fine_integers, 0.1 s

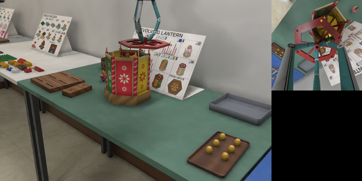R 507 -447 271, 0 -1 -100, 100 -7 0, 19, tips 0 -15 198, 14 9 198, -14 8 199. Base. Camera -459 -789 448, 87 34 -36, 37 -93 1
50684,-44726,27091,22962,21361,-79,1943,0,-1495,19837,1418,865,19842,-1448,847,19879,0,0,0

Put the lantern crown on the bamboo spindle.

52268,-38415,26626,23346,21083,-30,483,0,-408,19474,-85,43,19262,199,-156,19235,2,-13,-1
